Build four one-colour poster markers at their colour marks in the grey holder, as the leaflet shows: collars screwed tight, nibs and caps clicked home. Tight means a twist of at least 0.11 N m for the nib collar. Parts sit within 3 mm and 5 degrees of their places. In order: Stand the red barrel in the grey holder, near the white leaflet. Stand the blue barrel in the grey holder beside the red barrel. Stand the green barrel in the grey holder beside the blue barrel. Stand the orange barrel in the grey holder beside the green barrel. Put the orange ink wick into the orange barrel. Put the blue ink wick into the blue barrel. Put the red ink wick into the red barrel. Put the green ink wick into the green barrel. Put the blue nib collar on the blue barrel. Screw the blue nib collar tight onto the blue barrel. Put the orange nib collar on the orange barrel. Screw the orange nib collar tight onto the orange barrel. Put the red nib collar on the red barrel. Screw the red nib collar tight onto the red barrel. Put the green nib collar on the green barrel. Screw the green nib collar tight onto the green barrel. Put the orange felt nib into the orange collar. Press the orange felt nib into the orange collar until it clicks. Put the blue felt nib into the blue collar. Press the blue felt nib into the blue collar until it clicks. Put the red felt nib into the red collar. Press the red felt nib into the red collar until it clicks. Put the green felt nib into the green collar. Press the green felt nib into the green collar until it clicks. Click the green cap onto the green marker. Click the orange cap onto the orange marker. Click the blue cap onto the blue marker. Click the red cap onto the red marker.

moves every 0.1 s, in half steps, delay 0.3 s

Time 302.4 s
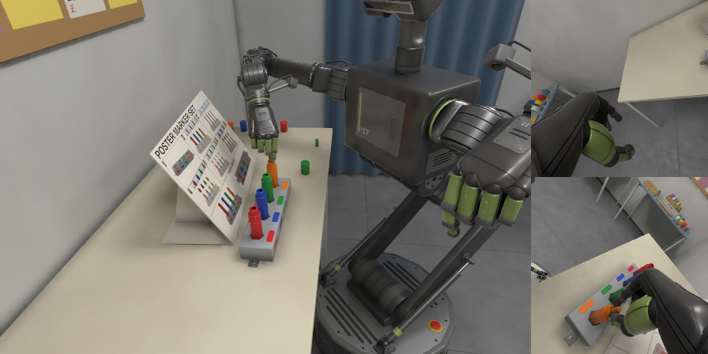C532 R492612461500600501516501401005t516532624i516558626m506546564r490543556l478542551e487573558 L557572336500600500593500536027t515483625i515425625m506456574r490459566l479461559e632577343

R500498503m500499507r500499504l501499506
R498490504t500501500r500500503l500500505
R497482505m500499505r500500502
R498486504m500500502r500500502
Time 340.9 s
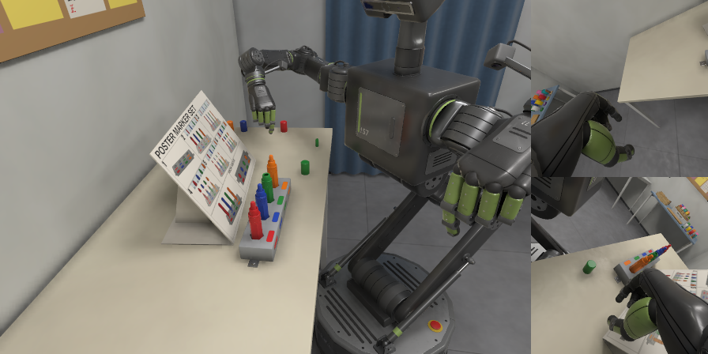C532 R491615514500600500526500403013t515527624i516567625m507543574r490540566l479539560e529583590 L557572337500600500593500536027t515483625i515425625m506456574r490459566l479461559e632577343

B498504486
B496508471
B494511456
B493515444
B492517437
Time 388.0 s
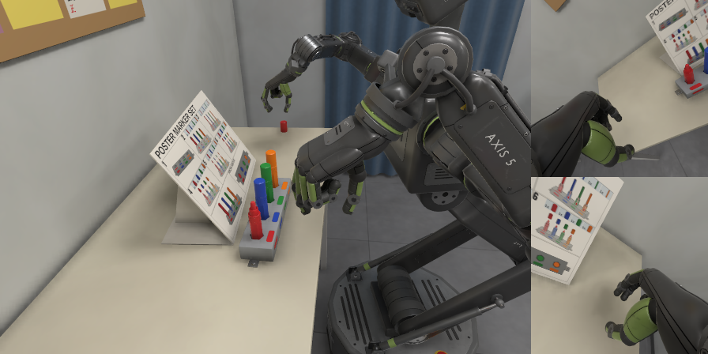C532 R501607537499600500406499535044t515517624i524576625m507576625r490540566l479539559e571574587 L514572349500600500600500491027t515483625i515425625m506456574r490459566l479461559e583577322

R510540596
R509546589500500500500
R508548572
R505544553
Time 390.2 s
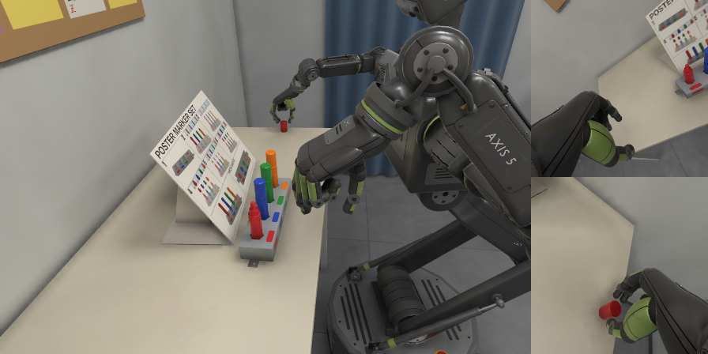C532 R507637576501600499406501535033t515523624i524570625m506570625r490540566l479539559e602589588 L514572349500600500600500491027t515483625i515425625m506456574r490459566l479461559e584577322

Rt500503500i500496500m500496500
Rt500504500i500496500m500495500
Rt500499500i500496500m500501500
R498496501t500502500i500499500m500499500
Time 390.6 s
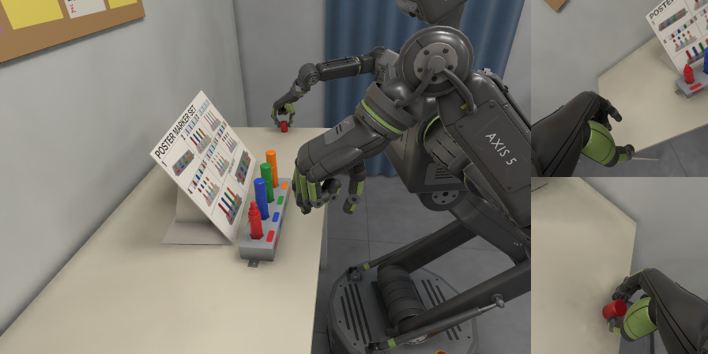C532 R507640576501600499406501535025t515526624i524565625m506566625r490540566l479539559e602589588 L514572349500600500600500491027t515483625i515425625m506456574r490459566l479461559e584577322

R498482501t501509498i499497499m500497498r500500499l500500499
R499462498t502516496i499496498m499493497r500500497l500500497
R498438488502496499500t501511497m500495498
R497420474502490499500t501511498i499494499m500494499r500500497
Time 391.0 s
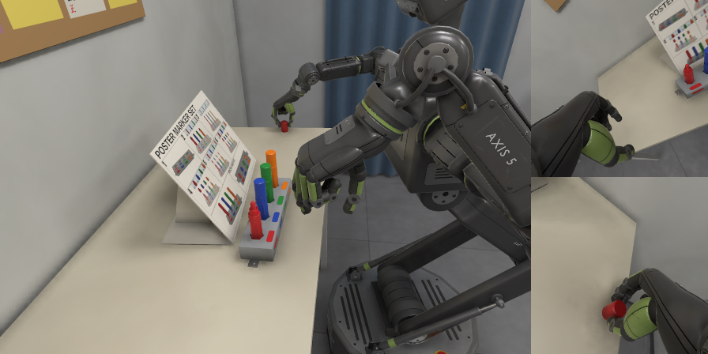C532 R507639576501600499406501535024t515525624i524563626m507565625r490540566l479539559e603589588 L514572349500600500600500491027t515483625i515425625m506456574r490459566l479461559e584577322

R493418454500488500500i499494499r500500497l501501498
R492424434500488500500t501512497i499493498m500493498l501501498
R489434418500488500500t501514496i499493498m499493497r500500497l501501498
R487446409500490500500t501515496i499493498m499492497r500500497l500500498
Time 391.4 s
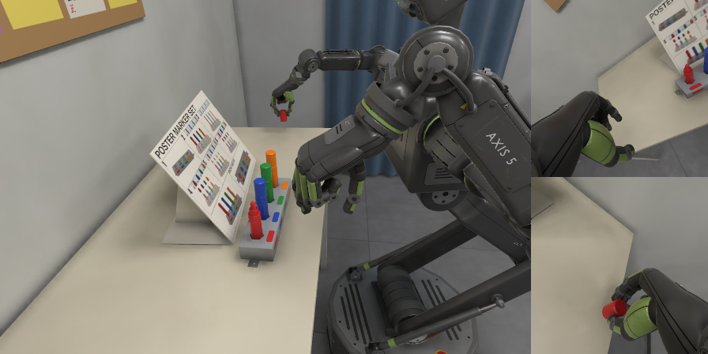C532 R506625572501600500405501531022t515527624i524564625m507564625r491540562l479539557e601588589 L514572349500600500600500491027t515483625i515425625m506456574r490459566l479461559e584577322

R485456403500488500500l500500498
R486462402500488500500t501515496m500493497r499501498l500500498
R486466402499488498500l500501498
R485470398499488498500e415450480
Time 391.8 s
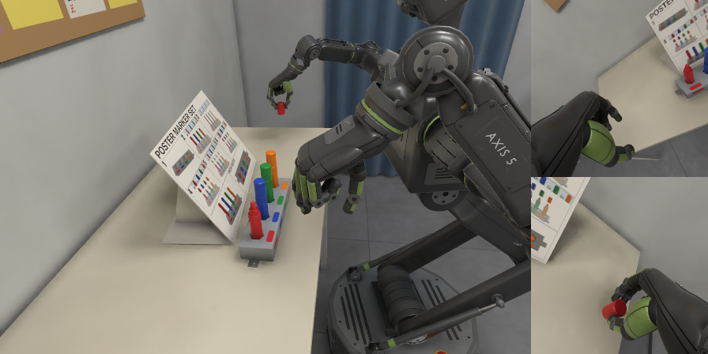C532 R503610551500600500402500522021t515528624i524563625m506563625r491540559l479540553e586581590 L514572349500600500600500491027t515483625i515425625m506456574r490459566l479461559e584577322

R485476395500488500500r500501499e419442474
R485478398500488500500
R488480398500488500500
R487482397500488500500r500501499l500501499
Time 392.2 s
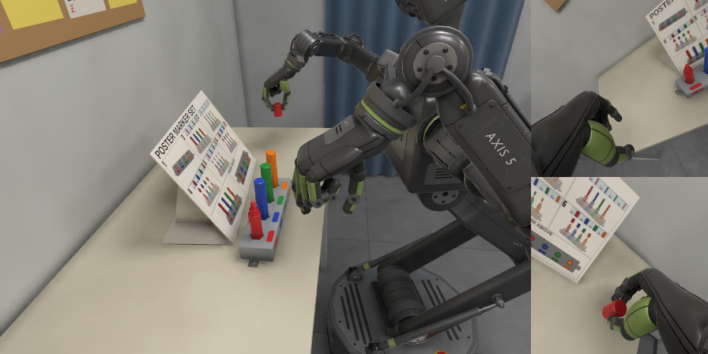C532 R500604531501600500401501514021t515528624i524563625m506563625r490541557l479541552e572574587 L514572349500600500600500491027t515483625i515425625m506456574r490459566l479461559e583577322

R487484397498488501500
R485486398497488500500
R485488398497488500500e431460430
R487490397500488500500e436460423
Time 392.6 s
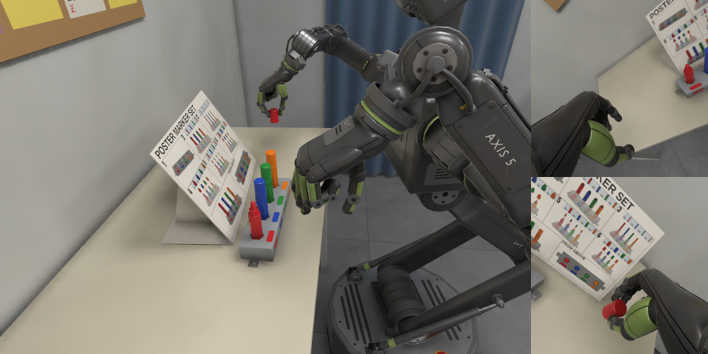C532 R496600508501600501400501505021t515528624i524563625m506563625r490542556l478542551e553563578 L514572349500600500600500491027t515483625i515425625m506456574r490459566l479461559e583577322

R488490398500488500500e439468418
R488492398498488501500e445478418
R487494397498488501500e451478413
R487494397498488501500
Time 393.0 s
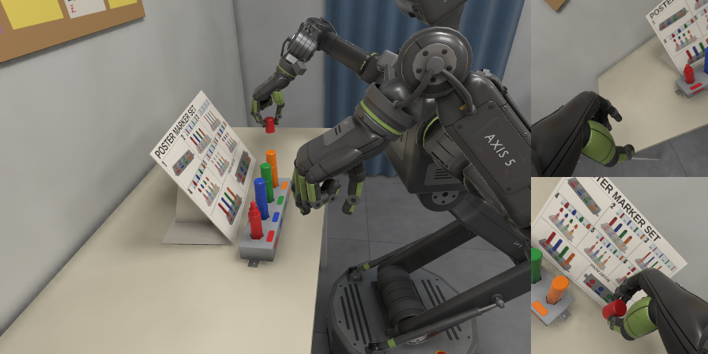C532 R492597485501600501400501496021t515528624i524563625m506563625r490542556l478542551e537554562 L514572349500600500600500491027t515483625i515425625m506456574r490459566l479461559e583577322

R488494398498488501500
R489496397498488501500
R488498398498488501500
R488500398498488501500e479498406
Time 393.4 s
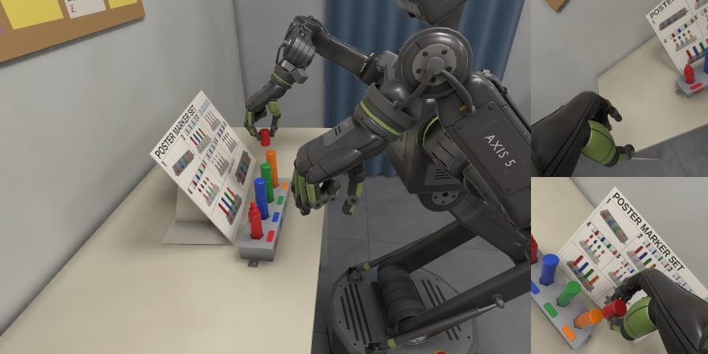C532 R489596462501600501401501487021t515528624i524563625m506563625r490542556l478542551e525549543 L514572349500600500600500491027t515483625i515425625m506456574r490459566l479461559e583577322

R488500398498488501500e486498405
R487502397497488500500e490506404
R487506397499488498500e495512403
R489508400498490501500
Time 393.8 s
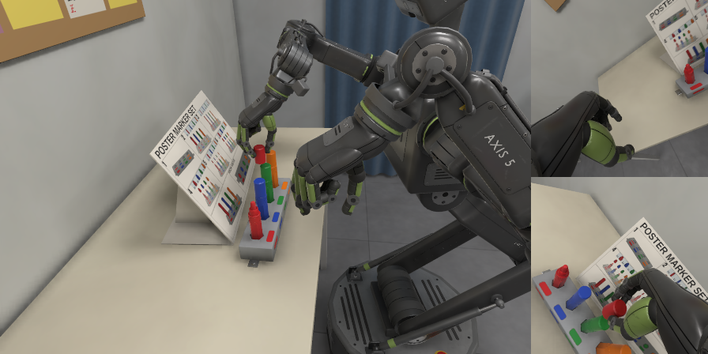C532 R485596439500600501402501478021t515528624i524563625m506563625r490542556l478542551e519549523 L514572349500600500600500491027t515483625i515425625m506456574r490459566l479461559e583577322

R490508417500492503500
R493508435498492501500
R496504467
R499500493498498501500
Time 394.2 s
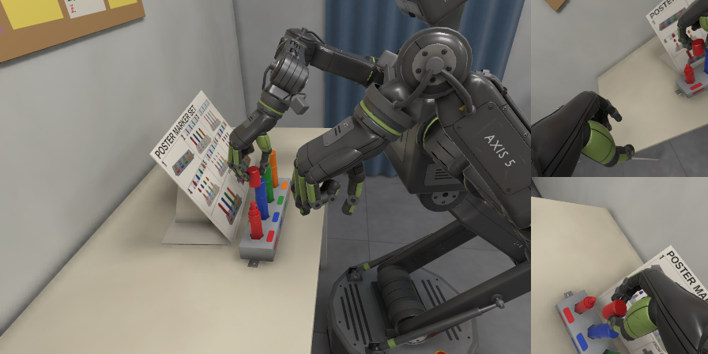C532 R482598416501600501405501470021t515528624i524563625m506563625r490542556l478542551e517551502 L514572349500600500600500491027t515483625i515425625m506456574r490459566l479461559e583577322

hold
hold
R501498502
hold
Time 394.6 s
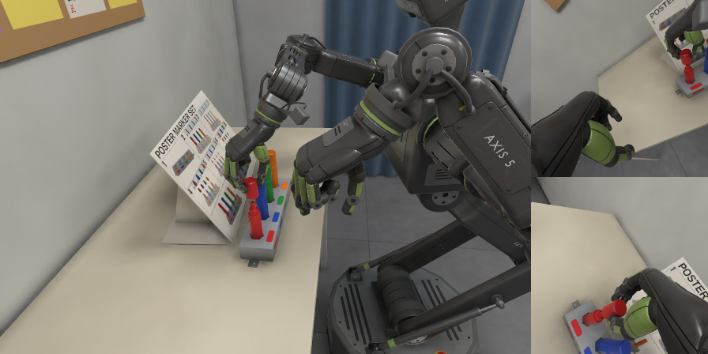C532 R480599409500600501406501467021t515528624i524563625m506563625r490542556l478542551e517553493 L514572349500600500600500491027t515483625i515425625m506456574r490459566l479461559e583577322

hold
R504496505
hold
hold
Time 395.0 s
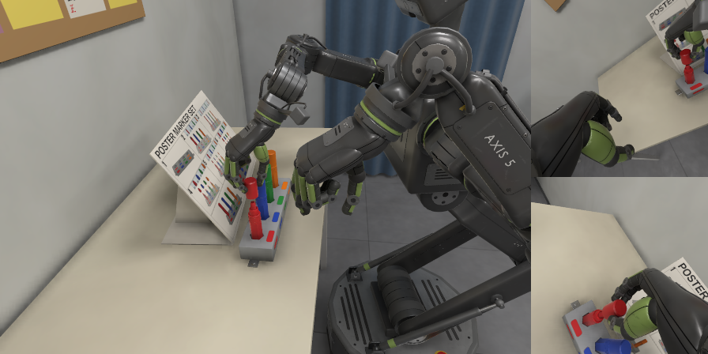C532 R480599409500600500406500467021t515528624i524563625m506563625r490542556l478542551e517553493 L514572349500600500600500491027t515483625i515425625m506456574r490459566l479461559e583577322

R501498502
hold
R501504502t502524492i498488496m500489496r500501500l500499501
R500512503498500501500t504534486i497483493m499484493
R500518503497500500500t504535485i497482493
R500518503497500500500t505535485i497481493m499482492
